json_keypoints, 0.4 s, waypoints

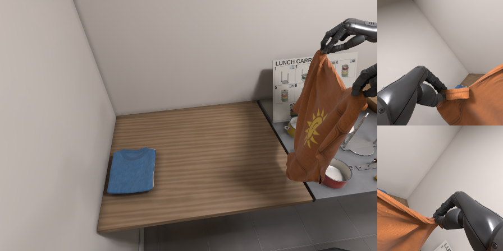R 563 -264 438, 63 12 -77, 75 14 64, 0, tips 13 40 125, 23 45 124, 6 52 126, -10 43 56, -22 42 51. L 453 -2 475, 59 13 -80, -78 -17 -60, 0, tips 14 -36 125, 25 -47 125, 7 -50 127, -10 -43 56, -22 -41 51. Base. Camera 511 531 764, 45 -56 -69, -81 -59 -4
{"right": {"points": [487.6, -278.2, 530.3, 555.6, -265.3, 431.8, 570.7, -262.5, 444.6], "thumb": [13.2, 39.6, 125.1], "index": [23.3, 45.3, 124.0], "middle": [6.3, 51.9, 125.7], "ring": [-9.8, 42.8, 55.6], "little": [-21.7, 41.9, 51.0]}, "left": {"points": [382.2, -17.5, 570.8, 444.9, -3.3, 469.0, 460.5, 0.1, 481.0], "thumb": [13.6, -35.6, 124.9], "index": [24.8, -47.1, 124.7], "middle": [7.0, -49.7, 126.5], "ring": [-9.8, -42.6, 55.8], "little": [-22.0, -41.5, 50.7]}, "base": [0.0, 0.0, 0.000]}

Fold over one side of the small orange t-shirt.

{"right": {"points": [521.4, -265.6, 500.8, 586.3, -253.2, 400.2, 601.8, -250.2, 412.5], "thumb": [21.6, 85.9, 97.4], "index": [17.0, 27.8, 113.8], "middle": [3.6, 30.2, 111.5], "ring": [-9.9, 43.0, 55.3], "little": [-21.2, 41.4, 51.5]}, "left": {"points": [416.9, -4.6, 542.7, 475.5, 9.2, 438.4, 491.5, 12.9, 449.8], "thumb": [17.3, -58.8, 116.1], "index": [20.7, -38.4, 121.3], "middle": [4.8, -37.3, 119.4], "ring": [-9.9, -42.8, 55.6], "little": [-21.7, -41.5, 50.6]}, "base": [0.1, 0.2, 0.000]}
